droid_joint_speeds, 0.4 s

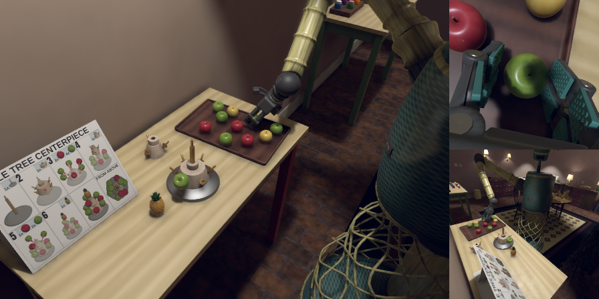R joints 134 45 10 134 39 48 124, 602 -364 41, 48 -18 -86, -36 -93 0, 56. Torso joints 635. Camera 514 808 866, 13 -75 -65, -98 -20 3

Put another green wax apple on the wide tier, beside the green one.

[0.00, 0.00, 0.00, 0.00, 0.00, -0.01, 0.00, 0.68, 0.000]
